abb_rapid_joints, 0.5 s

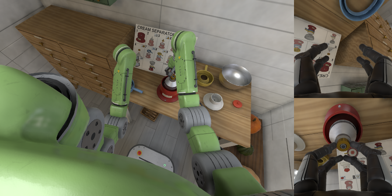R joints -29 28 35 58 115 146 66, 588 59 179, 19 -1 -98, 13 99 1, 29, tips 17 -21 146, 18 24 148, -18 7 142, -18 -7 142. L joints 12 -9 41 101 27 -117 -35, 551 350 189, 54 33 -78, -53 85 -1, 76, tips 18 46 147, 18 -45 147, -18 -45 147, -18 45 147. Torso joints 667. Base. Camera 93 27 735, 44 19 -88, 40 -92 0
T_ROB_R: MoveAbsJ [-29.5,28.5,34.5,57.9,115.3,145.7,65.7], vmax, fine, tool0;
T_ROB_R: g_MoveTo 29.5;
T_ROB_R: Set_thumb [16.9,-21.4,146.3];
T_ROB_R: Set_index [18.4,24.1,147.5];
T_ROB_R: Set_middle [-18.4,6.9,141.7];
T_ROB_R: Set_ring [-18.4,-7.1,141.6];
T_ROB_L: MoveAbsJ [11.7,-9.4,41.3,100.9,26.7,-117.0,-35.4], vmax, fine, tool0;
T_ROB_L: g_MoveTo 75.6;
T_ROB_L: Set_thumb [18.5,46.3,146.6];
T_ROB_L: Set_index [18.4,-45.2,146.7];
T_ROB_L: Set_middle [-18.4,-45.1,146.9];
T_ROB_L: Set_ring [-18.4,45.1,146.6];
Set_torso [667.0];
Set_base [0.0,0.0,0.0];

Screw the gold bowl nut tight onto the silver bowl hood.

T_ROB_R: MoveAbsJ [-29.5,28.6,34.4,57.9,115.2,145.6,66.1], vmax, fine, tool0;
T_ROB_R: g_MoveTo 44.8;
T_ROB_R: Set_thumb [18.1,-29.7,146.3];
T_ROB_R: Set_index [18.4,30.0,146.5];
T_ROB_R: Set_middle [-18.4,27.3,146.2];
T_ROB_R: Set_ring [-18.4,-25.9,145.7];
T_ROB_L: MoveAbsJ [3.9,-14.2,38.4,98.6,12.2,-117.9,-10.1], vmax, fine, tool0;
T_ROB_L: g_MoveTo 126.1;
T_ROB_L: Set_thumb [18.5,72.6,146.9];
T_ROB_L: Set_index [18.4,-73.8,146.9];
T_ROB_L: Set_middle [-18.4,-73.6,147.1];
T_ROB_L: Set_ring [-18.4,73.6,146.9];
Set_base [0.0,-0.1,0.0];
